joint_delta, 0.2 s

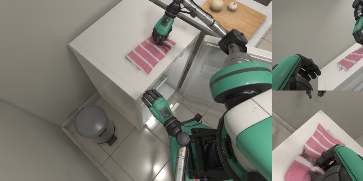R joints -30 53 72 95 102 -102 -69, 285 -571 864, 1 1 -100, 67 74 2, 10, tips 16 38 122, 20 61 124, 4 64 124, -13 61 122, -28 63 109. L joints 77 18 -91 123 -14 -46 77, 373 -235 904, 38 -65 -66, -34 57 -75, 39, tips 15 -20 124, 21 -74 125, 4 -74 125, -13 -74 122, -28 -77 109. Torso joints 157. Camera 425 42 1637, 2 -40 -92, -100 5 -5

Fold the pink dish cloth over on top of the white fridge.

R500500499498499500498504t499496502i500501501m500499501r500499500l500499500 L500499500499501500500501t500500500i500500500m500500500r500500499
